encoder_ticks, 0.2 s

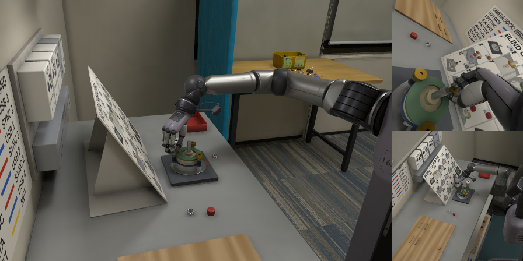R joints 117 100 64 90 -69 -55 -38, 442 -464 73, 11 4 -99, 93 35 12, 10, tips 15 28 104, 20 52 105, 5 50 105, -8 34 49. Torso joints 662. Base. Camera 872 263 546, -51 -74 -43, -83 56 4
3383,3189,2780,3068,1258,1427,1611,10,15,28,104,20,52,105,5,50,105,-8,34,49,662,0,0,2048

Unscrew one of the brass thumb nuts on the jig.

3382,3045,2703,2832,1546,1231,1168,0,13,46,97,18,42,101,5,40,101,-8,35,47,662,0,0,2048
